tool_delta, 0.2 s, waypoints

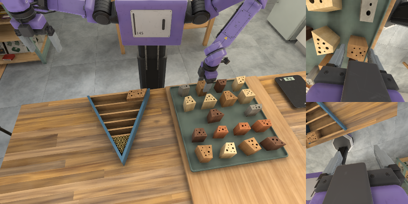R -422 435 552, 0 100 0, -100 0 0, 94. L 262 691 579, 1 100 0, -18 0 98, 66. Base. Camera 787, 0 83 56, 100 0 0

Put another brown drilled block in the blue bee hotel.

R500500500 L500500500500500499460 B500500500
